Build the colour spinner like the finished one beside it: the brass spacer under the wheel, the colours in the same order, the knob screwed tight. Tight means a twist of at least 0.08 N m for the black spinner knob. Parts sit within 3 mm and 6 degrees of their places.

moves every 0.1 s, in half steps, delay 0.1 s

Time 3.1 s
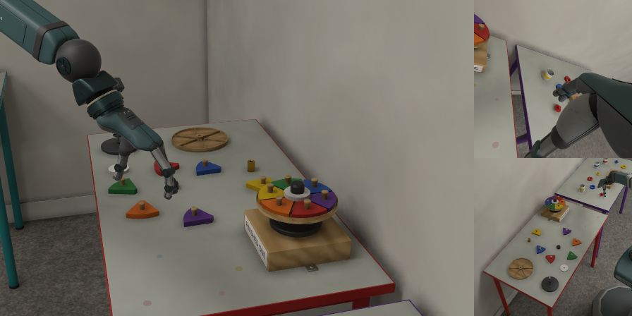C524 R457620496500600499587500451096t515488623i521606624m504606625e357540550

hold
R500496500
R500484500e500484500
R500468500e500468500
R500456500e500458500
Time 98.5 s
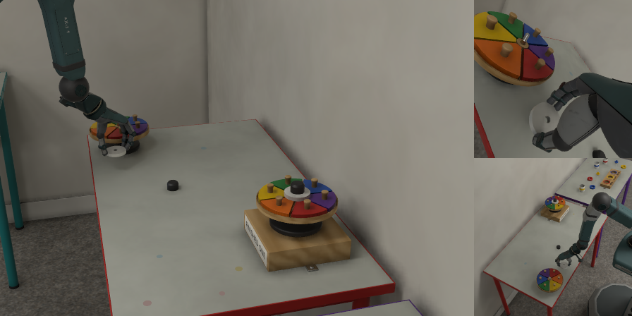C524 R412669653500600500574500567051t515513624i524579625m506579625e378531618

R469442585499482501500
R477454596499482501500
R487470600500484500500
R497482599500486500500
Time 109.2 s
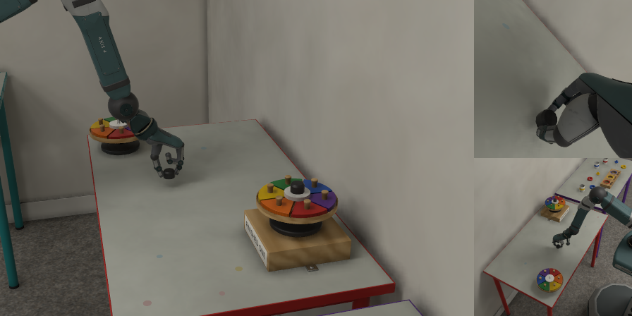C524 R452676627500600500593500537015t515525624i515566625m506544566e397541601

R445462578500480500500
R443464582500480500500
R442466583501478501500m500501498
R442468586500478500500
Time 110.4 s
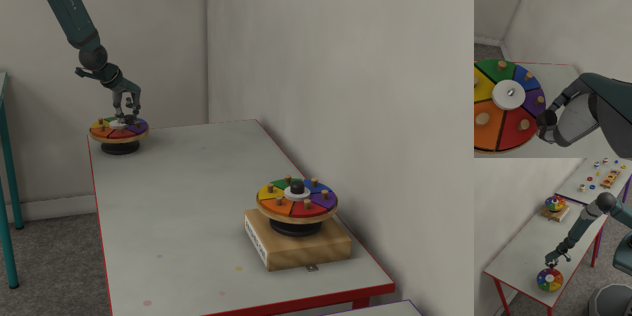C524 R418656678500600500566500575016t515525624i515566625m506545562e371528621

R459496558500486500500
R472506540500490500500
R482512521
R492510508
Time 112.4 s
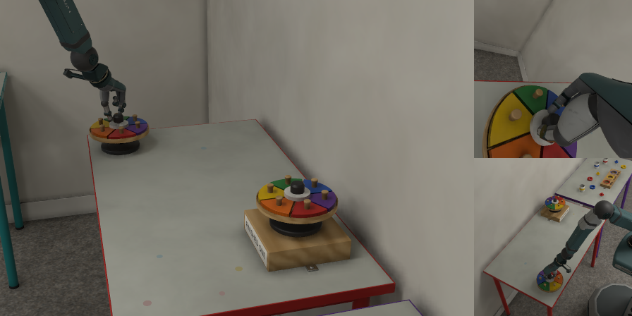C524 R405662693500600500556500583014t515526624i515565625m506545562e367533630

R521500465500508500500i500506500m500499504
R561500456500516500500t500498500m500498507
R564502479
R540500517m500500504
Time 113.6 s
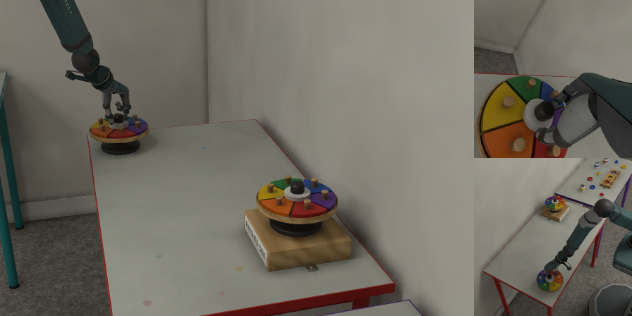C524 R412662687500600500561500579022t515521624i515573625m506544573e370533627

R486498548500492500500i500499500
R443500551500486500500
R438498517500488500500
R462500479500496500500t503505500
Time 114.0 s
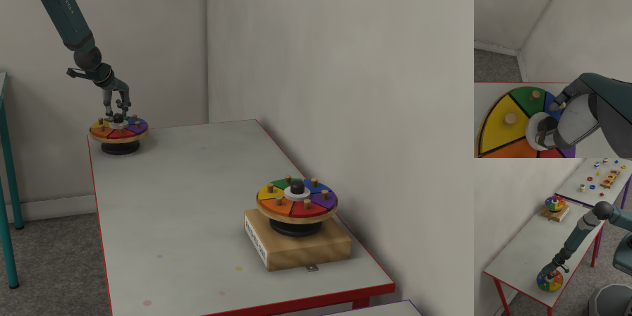C524 R406662695500600500556500583024t514519624i515572625m506544574e368534630

R516502451500508500500t501502500
R558500448500516500500
R562500480500512500500
R538500518i500494500
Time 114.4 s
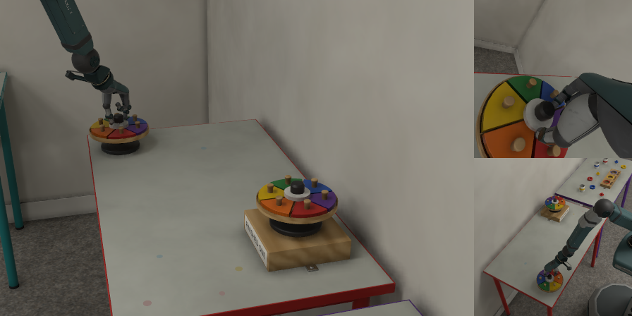C524 R410662687500600500560500580022t515522624i515574625m506544574e369532627

R486500548500492500500i500499500
R442502552500484500500
R439498518t502502500
R465498479t503505500
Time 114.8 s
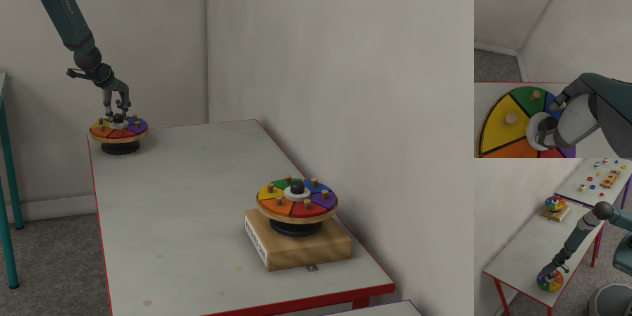C524 R406662695500600500555500583024t514519625i515572625m506544574e368534630

R514500449500508500500t501501500
R557500446500516500500
R562502480
R540500520i500494500
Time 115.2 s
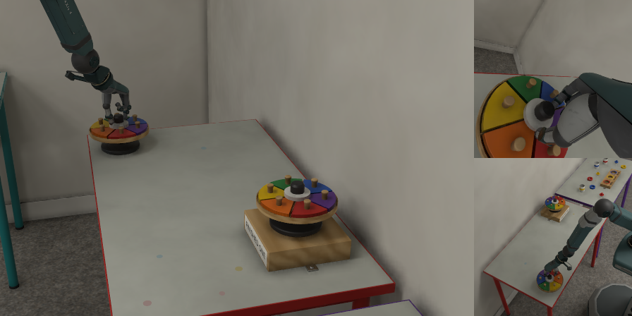C524 R410662687500600500561500580023t516521625i515575626m506544574e369532627

R486500548500492500500i500498500
R441502551500484500500
R438498517t502502500
R465498479t502505500i500501500
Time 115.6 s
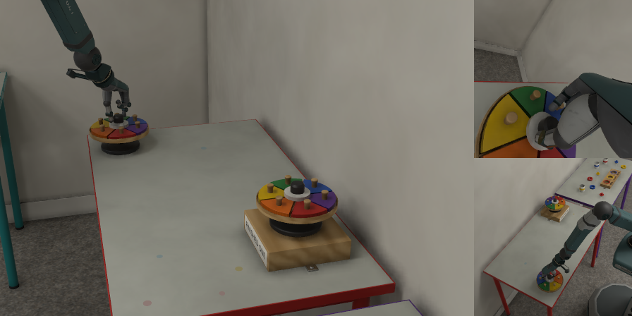C524 R405662695500600500555500583023t515520625i515572625m506544574e367534631

R516500451500508500500
R558500448500516500500t500501500
R562502480
R538500518i500494499
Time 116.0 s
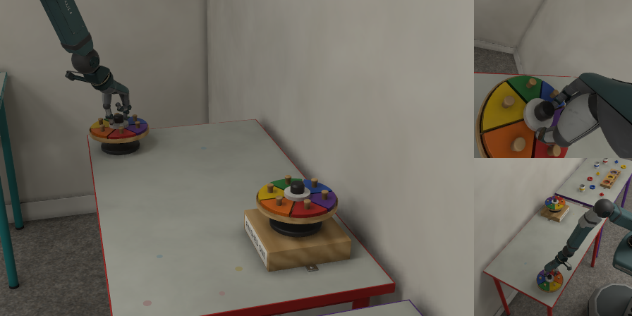C524 R410662687500600500561500580023t515522625i515575626m506544574e369532628

R486500548500492500500i500498500
R442500552500484500500
R438498517
R463500477t504505500
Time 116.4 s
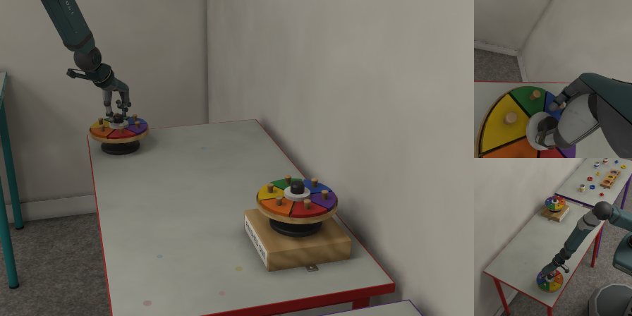C524 R406662695500600500555500583024t514519625i515572626m506544574e368534630

R516500451500508500500t501502500
R559500449500516500500
R562502480t499500499
R537500520i500495499
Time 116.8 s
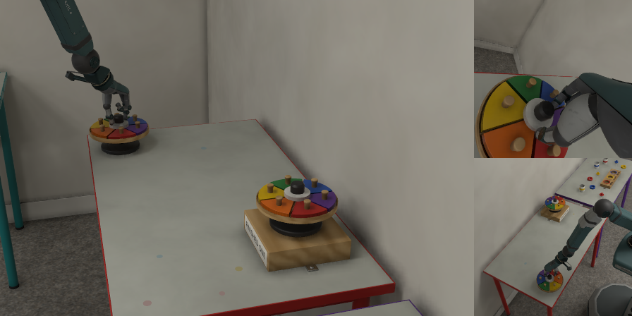C524 R411662687500600500561500580022t515522625i515574626m506544574e369532628

R486500548500492500500t500499500
R443500551500486500500
R438498517500488500500i500501500
R462500479500496500500t503505500
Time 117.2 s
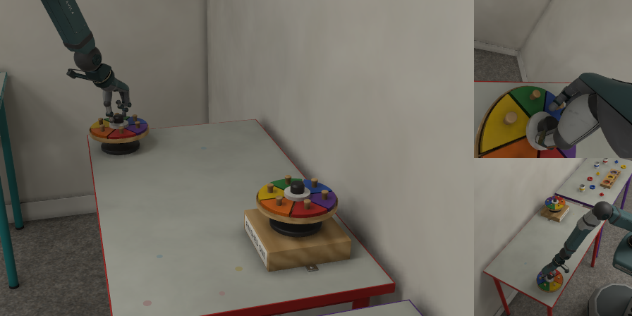C524 R405662695500600500555500583023t514519625i515572625m506544574e367534631

R516500451500508500500
R558500448500516500500t500501500
R562502480500514500500i499497500
R540500520500504500500i500494500
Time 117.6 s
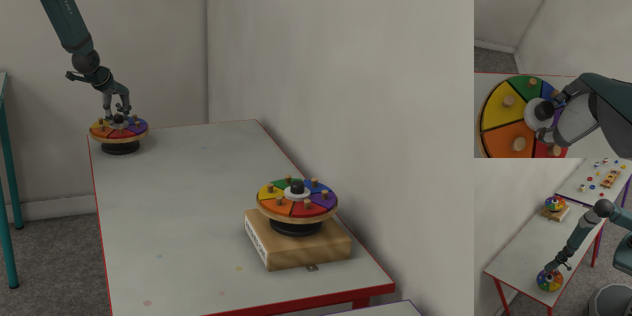C524 R412662687500600500561500579022t515521625i515574625m506544574e370533627

R493498544500494500500i500498500
R458500542500488500500
R466498511
R492498483501500499500t504506500
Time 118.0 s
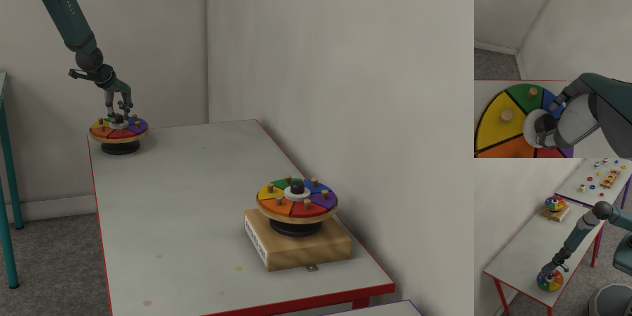C524 R408662694500600500557500582026t513517625i515572626m506544574e369534630

R504500479500504500500t503504499
Rt501501500
hold
Rt499499500
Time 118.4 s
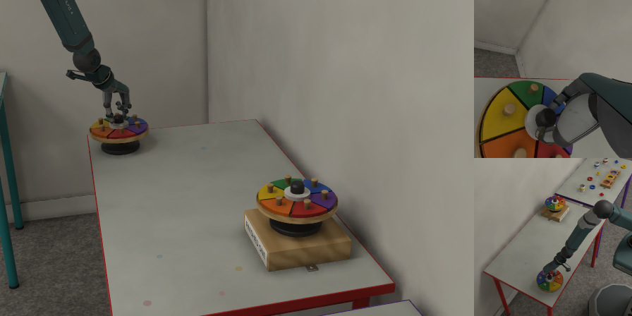C524 R408662691500600500558500581021t516522624i515572625m506544574e369533629

R497500500500500500500
R486500508500496500500
R473500516500494500500
R470500507500494500500
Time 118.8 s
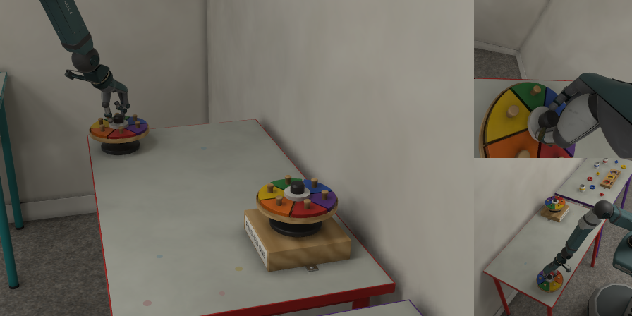C524 R406662692500600500557500582022t515521624i515572625m506544574e368533629

R479500490
R520498466500508500500
R561498456500516500500
R564502482500512500500
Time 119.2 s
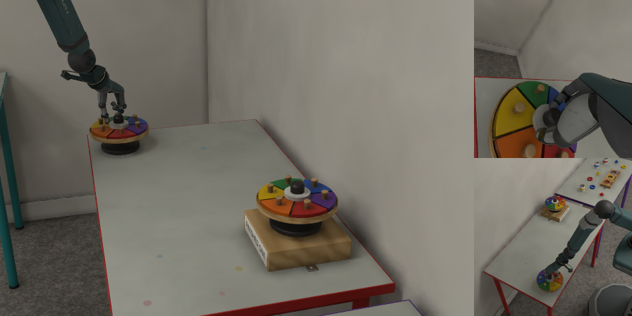C524 R407662689500600500558500581025t515521624i516578626m506544574e367532629

R540500517500504500500
R486500548500492500500
R442500552500484500500
R438498517500488500500
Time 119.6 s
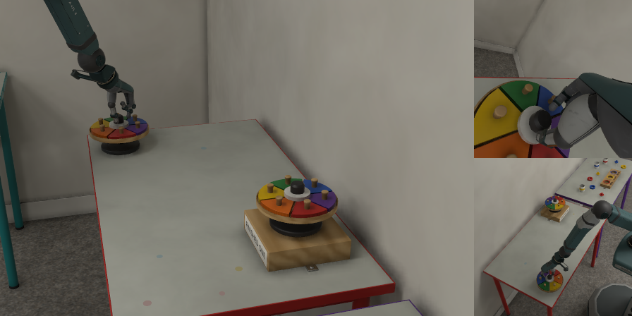C524 R409663693500600500558500582026t512517624i515572626m506544574e370535629

R463498477t503505500
R516500451500508500500
R558500448500516500500
R562502480500514500500
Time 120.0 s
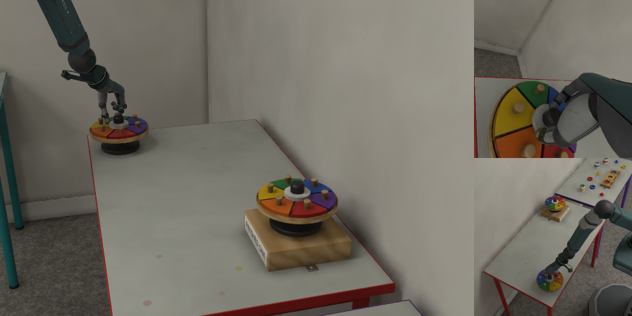C524 R407662689500600500558500581024t515522624i516578626m506544574e367532629

R538500518500504500500i500494499
R487500547500492500500i500499500
R443502551500484500500
R439498518501488499500
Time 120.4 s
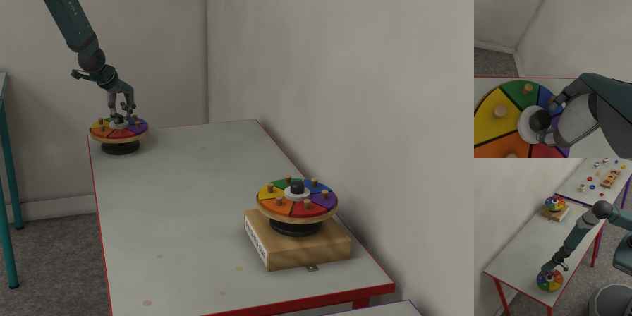C524 R410663693500600500558501581026t512517625i515572625m506544574e370534629

R463498480
R516500451500508500500
R558500448499516501500
R562502480499514501500
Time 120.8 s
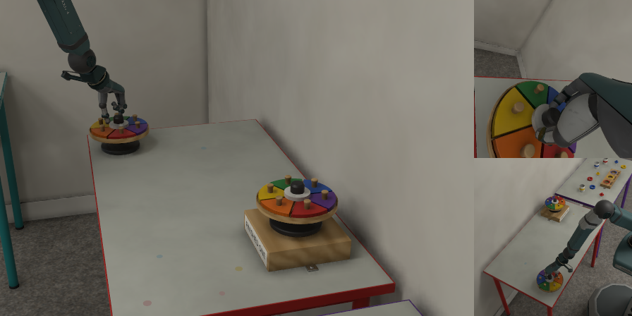C524 R407662689501600500558499581024t515521625i516578626m506544574e368532629

R537500520500504500500i500495499
R486500548500492500500
R443500551500484500500
R441498520501488499500t502502500i499500500
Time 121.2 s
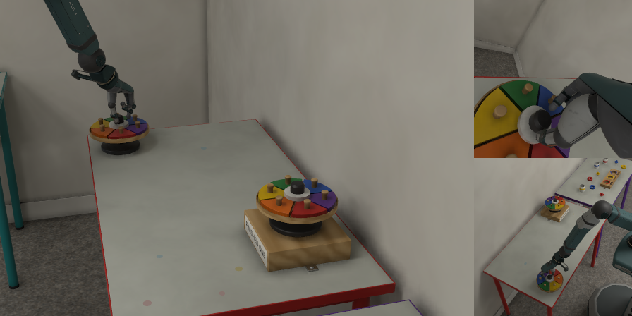C524 R410663693500600499558501581026t512517625i516572625m506544574e370535629

R466500483t503505499
R517500455500508500500i500501500
R558500448500516500500t501500500
R558502476499512501500t500499500
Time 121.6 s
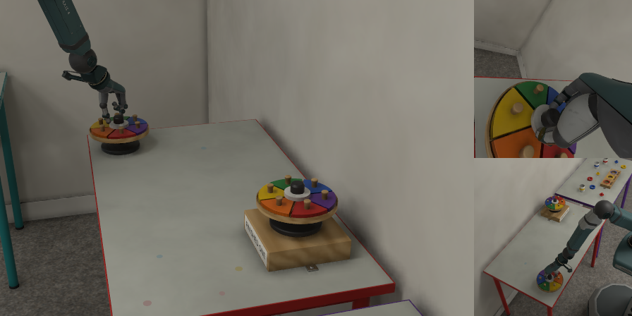C524 R407662689500600500558500581023t516522624i515576626m506544574e368533629

R531500511i500497500
R482500541500492500500
R441500548501484499500
R441498523501488499500t500501500
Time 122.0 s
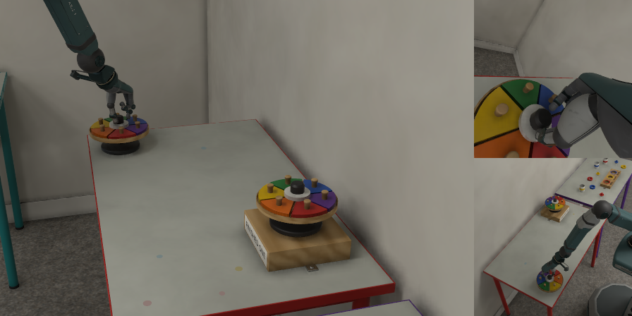C524 R409663692500600500558500582024t514519624i515572625m506544574e370534629

R470498487
R521500459500508500500
R559502449499516501500
R558502476499514501500
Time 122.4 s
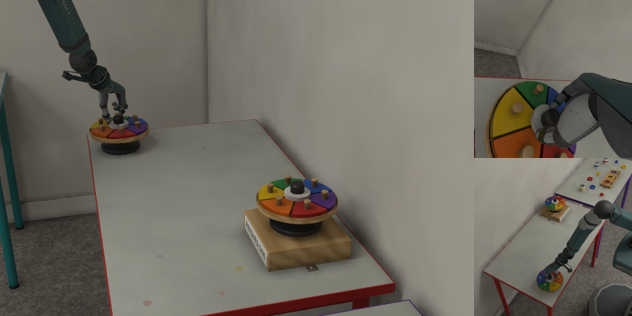C524 R407662689501600500558499582024t515521624i515575626m506544574e368533629

R531500511500504500500
R480500542500492500500
R441500548500484500500
R442498521501488499500
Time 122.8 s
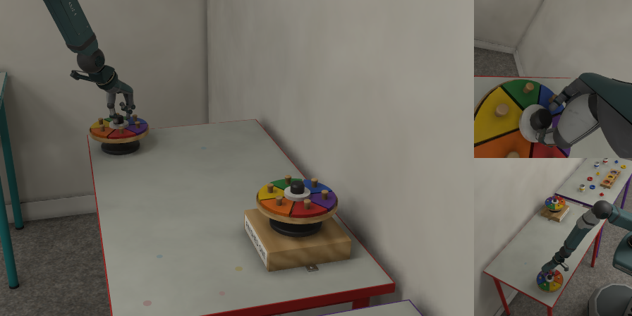C524 R409663692500600500558501581024t513519624i515572625m506544574e370534629

R469498486
R520500458500508500500
R561500451499516501500
R559502477499512501500
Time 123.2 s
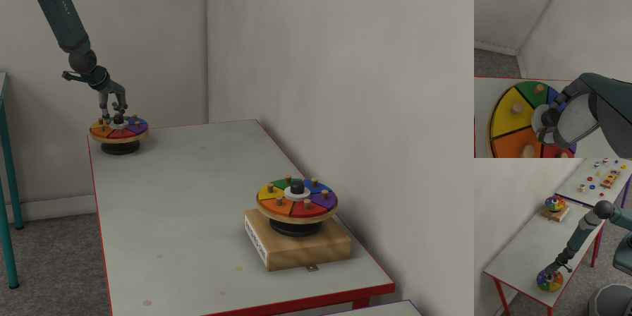C524 R407662689501600500558499581024t515521624i515576626m506544574e368533629

R531500511
R480500540500492500500
R441500548500484500500
R442500521
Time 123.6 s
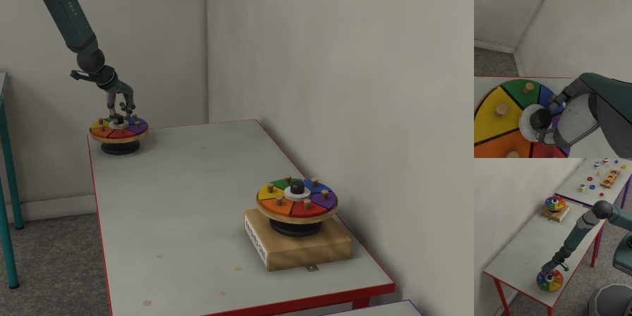C524 R407663694500600499556501583024t514519624i515572625m506544574e368534630

R470498487
R520500458500508500500
R558500451500516500500
R557502477500512500500
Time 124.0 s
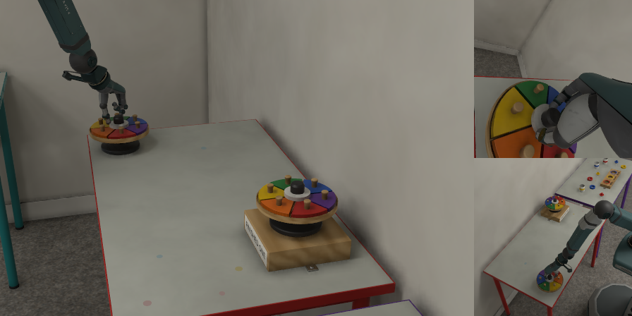C524 R409663688500600500560500580024t515521624i515575626m506544574e370533628

R533500510
R490500535500494500500
R458500540500488500500
R467498513
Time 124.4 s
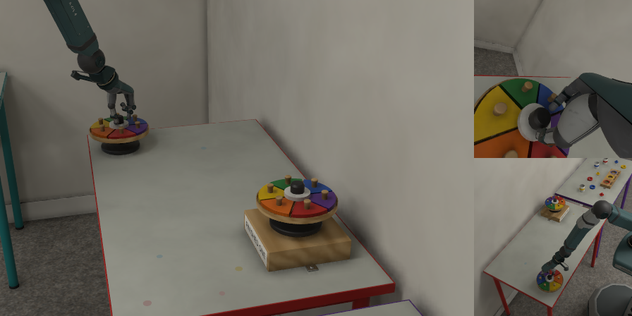C524 R410663692500600500559500581024t514519624i515572625m506544574e370535629

R493498487500500500500t502503500
R506500483
R504500493500502500500
hold
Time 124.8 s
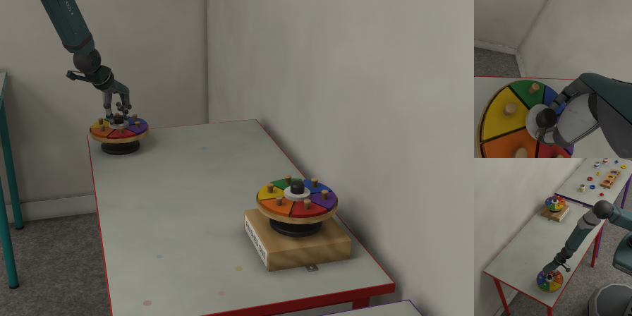C524 R408663691500600500558500582022t515521624i515572625m506544574e369534629

hold
Rt500505500i500495500
hold
Ri500495500
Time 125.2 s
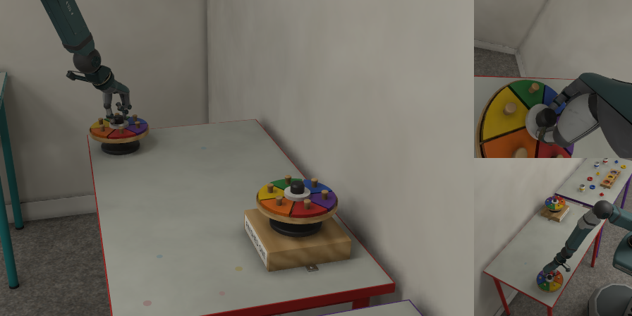C524 R408663691500600500558500581018t515524624i515570626m506544574e369534629

Rt500501500i500499500
Rt500504499i500495499
Rt501508498i501490498m500500497
Rt501511497i502487496
Rm500500497
Rt501511498i501487497m500500497
Rm500500497
Rm500500497
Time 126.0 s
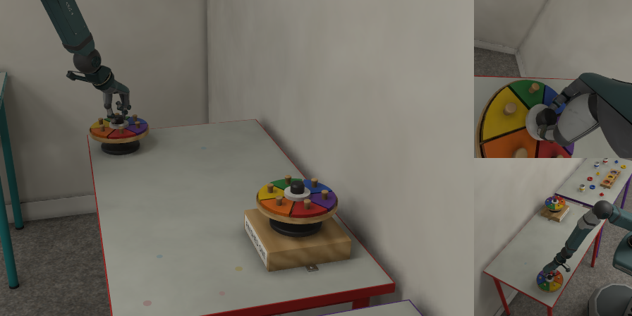C524 R408663691500600500558500581015t515526624i515568625m507544570e369534629

Rm500500497
hold
Rm500500497
hold
Rm500500497
hold
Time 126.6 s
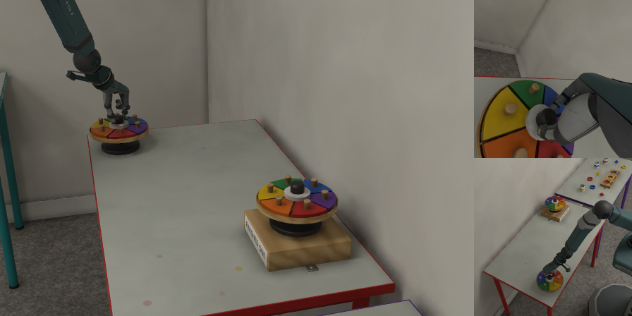C524 R408663691500600500558500582015t515526624i515568625m507544565e369534629

hold
Rm500501499
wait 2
Rt501506499i501494499m500499502
Rt500496500i500504500m500499503
Rt498495500i502505500m500499503
Rt492497500i508502500m500500503
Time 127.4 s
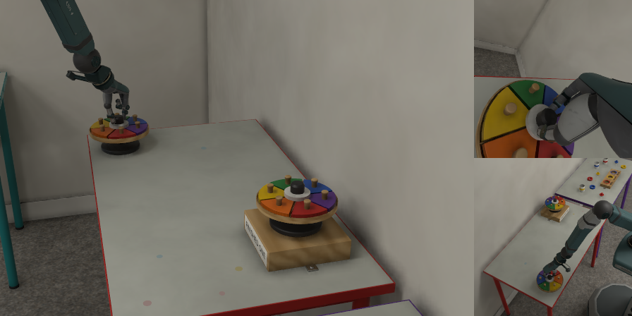C524 R408663691500600500558500581019t514524624i515571626m507544565e369534629

Rt486502500i514497500
Rt483507500i515493500m500500502
Rt488509500i511492500
Rt498511500i503491499m500500501
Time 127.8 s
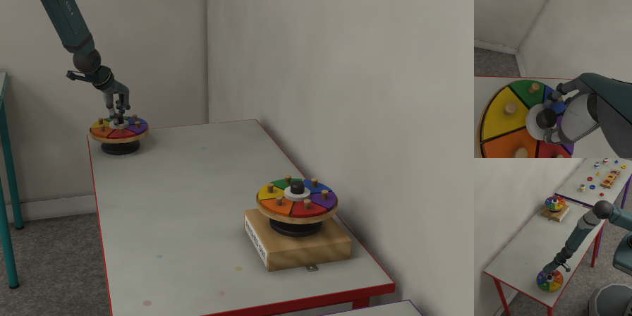C524 R408663691500600500558500581015t499526625i530567626m507544567e369534629

Rt507513499i496488497m500500501
Rt511514499i493487497
Rt511507500i493490498m500500501
hold
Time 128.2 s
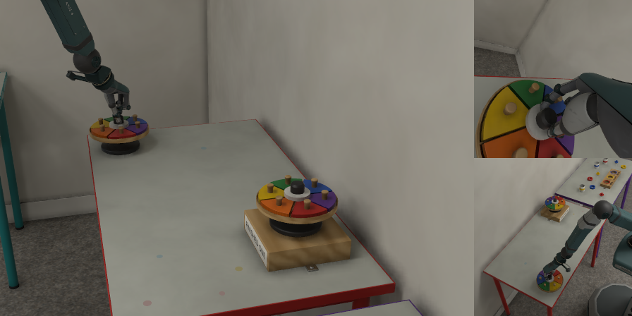C524 R408663691500600500558500581003t499535625i531561625m507544568e369534629

Rt511507499i493491497m500500501
Rt513507498i493491496
Rt514508498i492492496
Rt514509497i492491496
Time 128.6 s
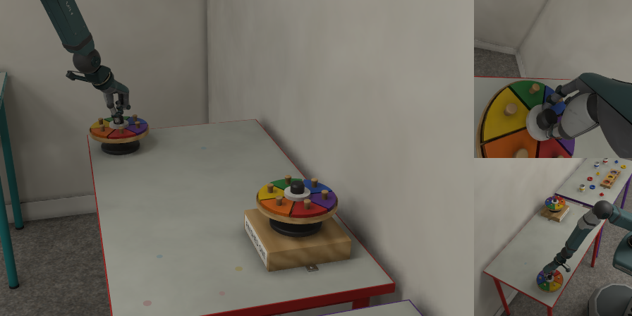C524 R408663691500600500558500582007t501531624i526563626m507544569e369534629

Rt515510497i493491496
Rt515511497i494489497
Ri496489497
Rt509510497i497490497
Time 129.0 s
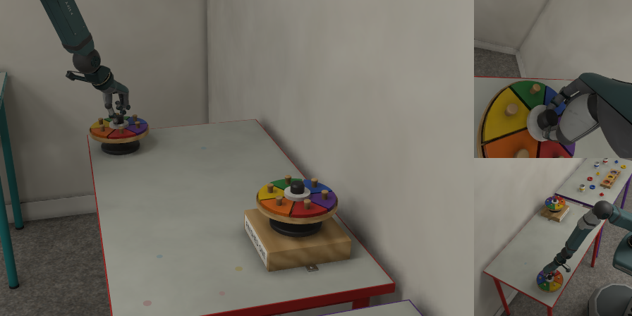C524 R408663691500600500558500582012t507528624i517567626m507544569e369534629

Rt508502500i498497499
Rt508495501i498505500
Rt508495501i499506500
Ri499504500
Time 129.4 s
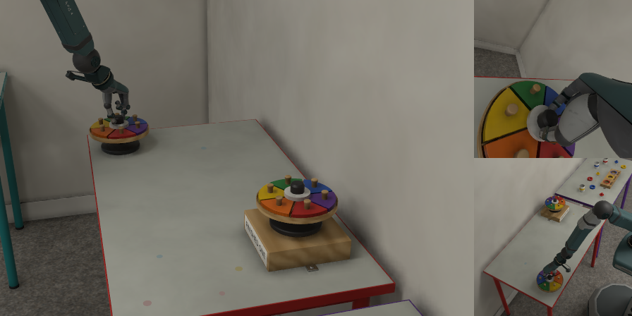C524 R408663691500600500558500582017t512525625i515570626m507544569e369534629

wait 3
Rm500500501
Rt500499500m500500502
hold
Rt500494500i500505500m500500502
R500498500t500488500i500511500m500500502
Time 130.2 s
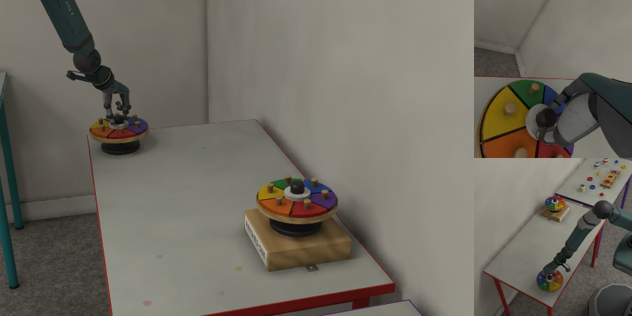C524 R408663691500600500558500581022t515521625i515573626m507544571e369534629

R500494500m500500502
R499482499m500500502
R497468494
R490456484
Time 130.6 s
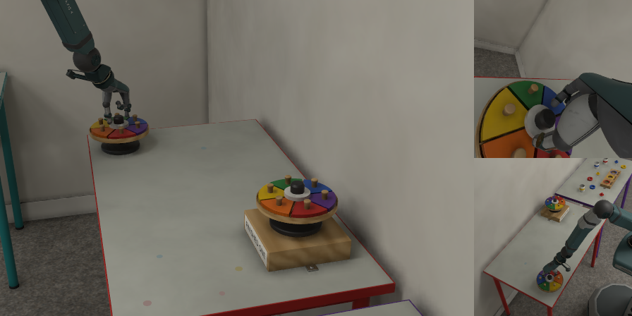C524 R408660691500600500558500581038t515510625i515583626m507543574e368531627

R479446470
R466440452
R459438439500500500500
R456442436
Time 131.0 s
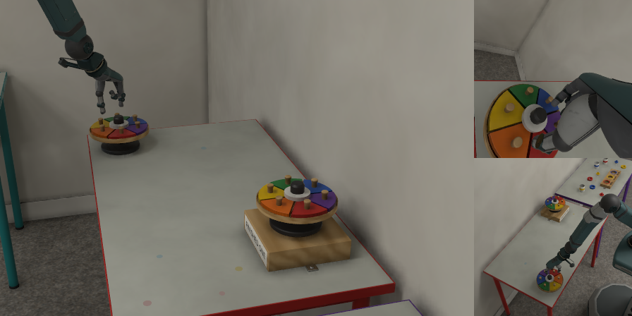C524 R404650685500600500558500581039t515510625i515584626m507543574e363523621

R459452442
R466472452
R476490465
R489498483
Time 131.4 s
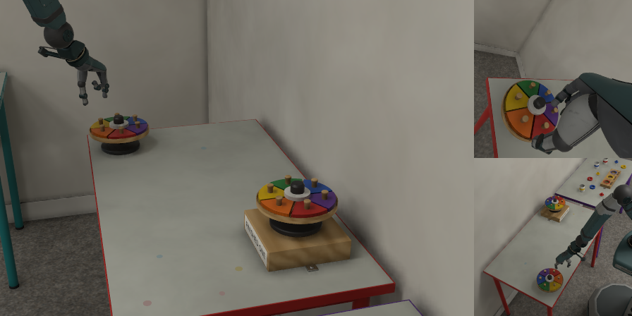C524 R395640673500600500558499581039t515510625i515584626m507543574e355512610

R497500494
hold
R500500500
hold
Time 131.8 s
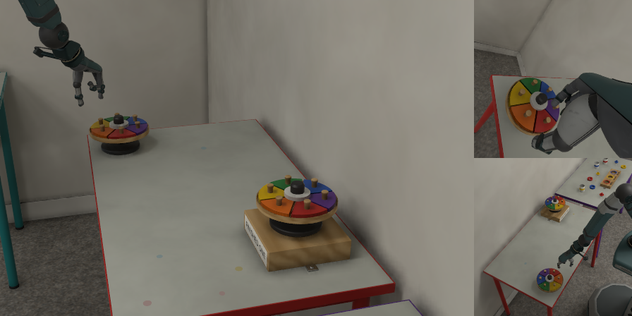C524 R394640670500600500558500581039t515510625i515584626m507543574e354511608

hold
hold
hold
hold
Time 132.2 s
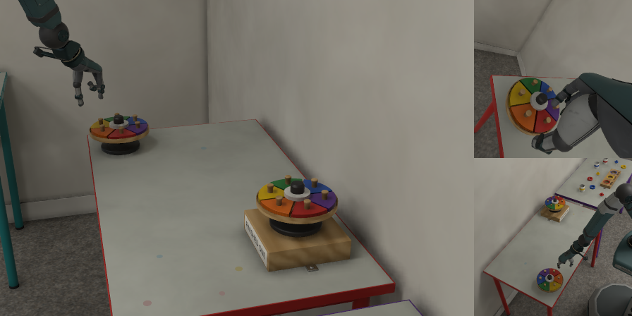C524 R394640670500600500558500581039t515510625i515584626m507543574e354511608

hold
